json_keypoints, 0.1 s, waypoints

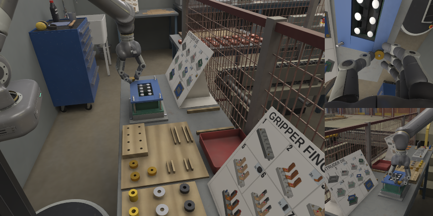R 545 247 997, 0 0 -100, -100 0 0, 24, tips 0 -23 176, 30 16 177, 0 24 179, -30 18 177. Base. Camera 340 -745 1427, 29 80 -53, 93 -36 -4
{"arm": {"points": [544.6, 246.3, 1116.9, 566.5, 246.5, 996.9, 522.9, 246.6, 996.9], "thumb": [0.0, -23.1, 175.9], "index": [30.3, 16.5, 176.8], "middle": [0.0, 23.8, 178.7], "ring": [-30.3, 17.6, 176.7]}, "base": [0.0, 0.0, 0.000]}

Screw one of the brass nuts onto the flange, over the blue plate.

{"arm": {"points": [544.2, 246.6, 1115.9, 558.8, 245.3, 996.0, 530.0, 247.0, 995.9], "thumb": [0.0, -17.8, 174.2], "index": [30.3, 16.4, 176.9], "middle": [0.0, 16.1, 176.6]}}
